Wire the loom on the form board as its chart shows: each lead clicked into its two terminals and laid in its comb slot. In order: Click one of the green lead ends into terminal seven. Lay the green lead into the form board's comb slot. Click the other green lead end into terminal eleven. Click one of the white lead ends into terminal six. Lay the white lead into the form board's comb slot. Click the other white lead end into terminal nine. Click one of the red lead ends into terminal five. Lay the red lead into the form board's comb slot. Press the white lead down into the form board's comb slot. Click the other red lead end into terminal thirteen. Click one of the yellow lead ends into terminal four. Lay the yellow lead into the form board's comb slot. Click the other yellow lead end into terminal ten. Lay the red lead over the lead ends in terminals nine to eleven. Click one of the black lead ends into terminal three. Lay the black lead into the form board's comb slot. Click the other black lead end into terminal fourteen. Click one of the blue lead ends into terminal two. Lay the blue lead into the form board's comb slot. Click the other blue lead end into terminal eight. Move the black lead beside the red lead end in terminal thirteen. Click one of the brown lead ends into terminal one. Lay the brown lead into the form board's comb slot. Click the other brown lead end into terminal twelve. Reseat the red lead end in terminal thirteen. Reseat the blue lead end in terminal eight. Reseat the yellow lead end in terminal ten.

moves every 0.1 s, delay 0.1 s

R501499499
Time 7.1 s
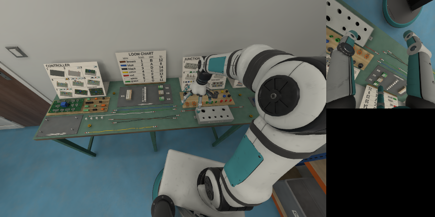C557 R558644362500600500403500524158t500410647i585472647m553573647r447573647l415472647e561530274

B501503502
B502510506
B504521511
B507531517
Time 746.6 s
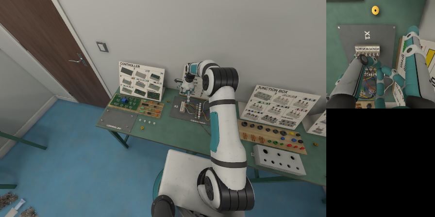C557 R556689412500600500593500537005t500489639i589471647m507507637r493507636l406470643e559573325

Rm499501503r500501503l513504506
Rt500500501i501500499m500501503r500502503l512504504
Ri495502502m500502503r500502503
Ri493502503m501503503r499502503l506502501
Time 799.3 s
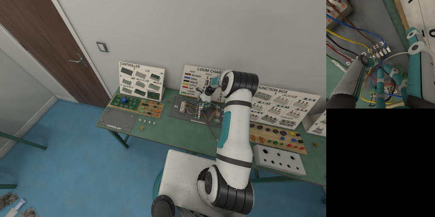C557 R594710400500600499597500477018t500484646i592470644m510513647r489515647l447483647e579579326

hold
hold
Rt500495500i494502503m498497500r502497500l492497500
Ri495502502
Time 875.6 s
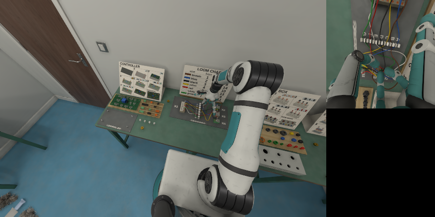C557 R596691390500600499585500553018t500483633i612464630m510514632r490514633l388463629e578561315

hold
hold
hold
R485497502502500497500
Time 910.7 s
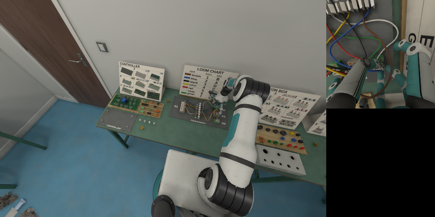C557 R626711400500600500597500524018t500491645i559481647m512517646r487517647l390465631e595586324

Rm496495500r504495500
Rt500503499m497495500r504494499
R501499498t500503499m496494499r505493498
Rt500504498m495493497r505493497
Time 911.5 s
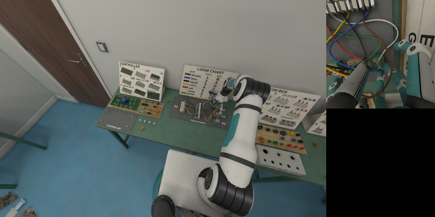C557 R626711399500600501597500524003t500495645i559481647m508509647r492510648l390465631e595586324

Rt500507496r506493495
hold
hold
R500499499
R500498499
R500497499
hold
R500497499
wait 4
R500497498
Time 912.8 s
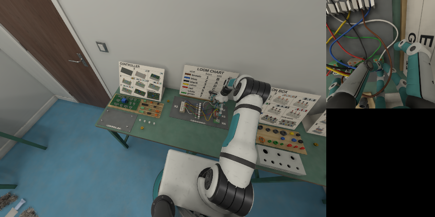C557 R626710399500600500597500524003t500495645i559481647m507509647r492510648l390465631e594586324

hold
hold
R500497499
hold
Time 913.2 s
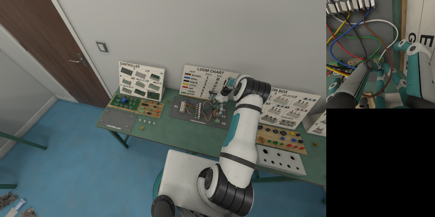C557 R626710399500600500597500524004t500495646i559481647m508509647r492510648l390465631e594586323

R501497499
hold
R500497498
hold
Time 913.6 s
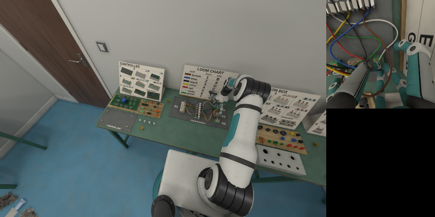C557 R626710399500600500597500524004t500495646i559481647m508509647r492510648l390465631e595586323

hold
R500497499
hold
hold
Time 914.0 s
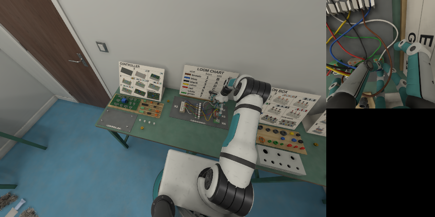C557 R626710399500600500597500524004t500495646i559481647m507509647r492510648l390465631e594586323

hold
R500496498
hold
R500496499
hold
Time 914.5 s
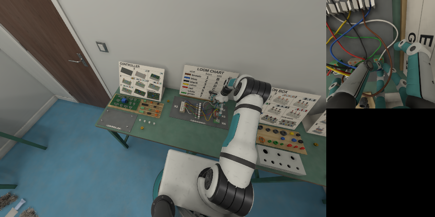C557 R626710399500600500597500524004t500495646i559481647m508509647r492510648l390465631e594586323

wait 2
R500498498
R500500498
R500501498
R500502499
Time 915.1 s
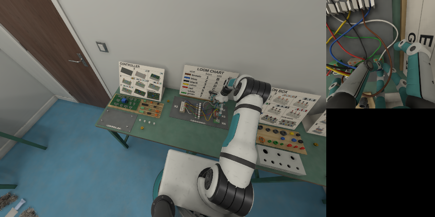C557 R626710400500600501597500524003t500495646i559481647m507508647r492510648l390465631e595586324

hold
hold
R500500498
R500499498
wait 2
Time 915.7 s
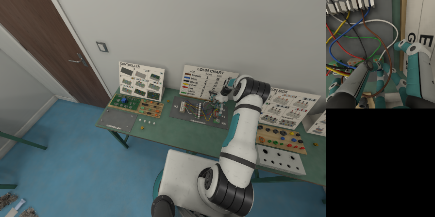C557 R626710400500600500597500524003t500495646i559481647m507508647r492510648l390465631e595586324

Rt500491500m504505500r496505500
hold
Rt500491500m504505500r496505500
Rt500489501m503506500r497505500
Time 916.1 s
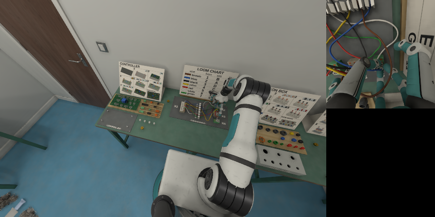C557 R626711399500600500597500524017t500486645i559481647m511513647r488514647l390465631e595586324

Rt500492501m503506500r497506500
Rm503506500r497506500
Rt500499501m503505500r497505500
Rm504505499r496505499
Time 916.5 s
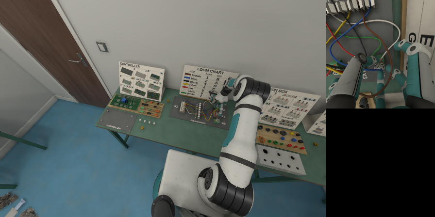C557 R626711399500600500597500524030t500480646i559481647m514519646r485520647l390465631e595586324

Rm504505499r496505499
Rm504506500r496505499
Rm505508501r495507500
Rm505508501r495507501
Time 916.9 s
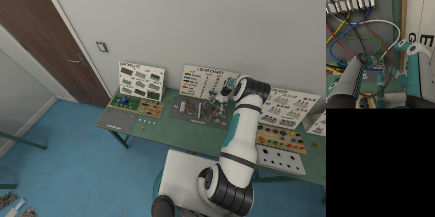C557 R626711399500600500597500524040t500480647i559481647m519526646r481526646l390465631e595586324

Rm505508501r495508501
Rm506508500r495508500
Rm506507500r495508500
Rm504505500r494508500
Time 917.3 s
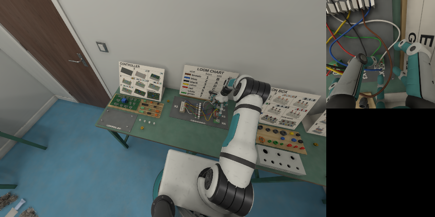C557 R626711399500600500597500524057t500480647i559481647m526536647r474537647l390465631e595586324

hold
hold
hold
hold
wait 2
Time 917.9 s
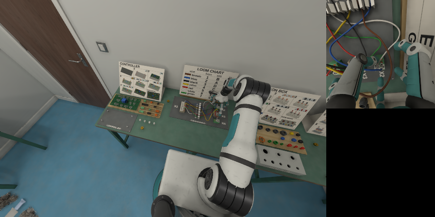C557 R626711399500600500597500524062t500480647i559481647m527537647r470541647l390465631e595586324

R500496499
R500494499
R500492499
R500490499
R500487500
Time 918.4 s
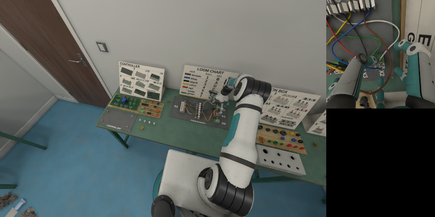C557 R626708399500600500597500524062t500480647i559481647m527537647r470541647l390465631e594584323

R501485500
R501483500
R500480499
R500478499
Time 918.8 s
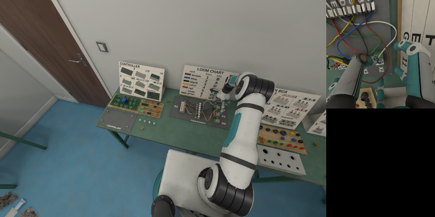C557 R626701400500600501597500524062t500480647i559481647m527537647r470541647l390465631e594580322

R500477499
R500476498
R500477499
R500486499
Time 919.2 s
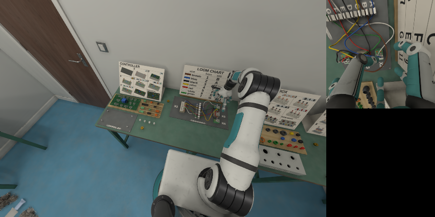C557 R626692400500600501597500524062t500480647i559481647m527537647r470541647l390465631e593574319

R500495499
hold
hold
Rt500506500m494493500r506492500
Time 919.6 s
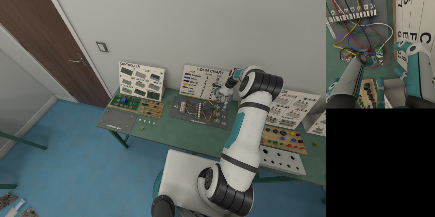C557 R626690400500600500597500524062t500480647i559481647m527537647r470541647l390465631e593574319

Rr504495502
Rm494492500r504495502
Rr504495502
Rr504495502
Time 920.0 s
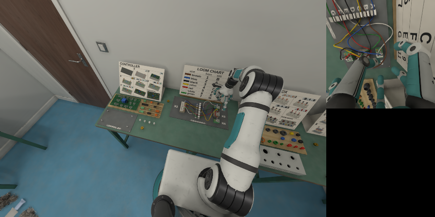C557 R626690400500600500597500524046t500486647i559481647m521529647r475535649l390465631e593574319

Rr504494501
Rr505493500
Rr506492499
Rr506492499
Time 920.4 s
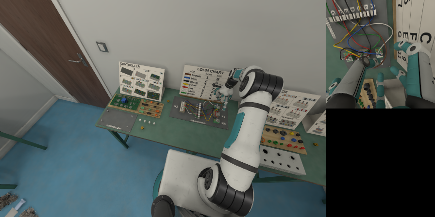C557 R626690400500600500597500524039t500486647i559481647m520528647r481527650l390465631e593574319

Rr506491498
Rr506491498
Rr505493498
R500499498500501500500
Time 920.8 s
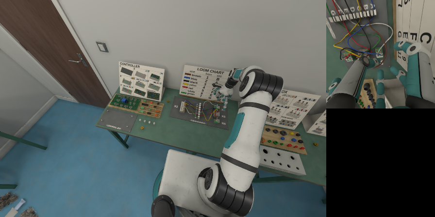C557 R626690400500600500597500524031t500486647i559481647m520528647r488517648l390465631e593574319

R500499495500508500500
R499499493500515500500
R499499492500518500500
R498499492500519500500
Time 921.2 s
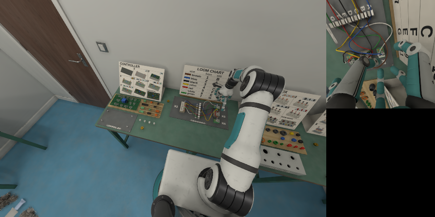C557 R626690397500600500600500503029t500486647i559481647m520528647r489515647l390465631e592572318

R498499491500519500500
R499499491500519500500
R499499491500519500500
R498499492500518500500
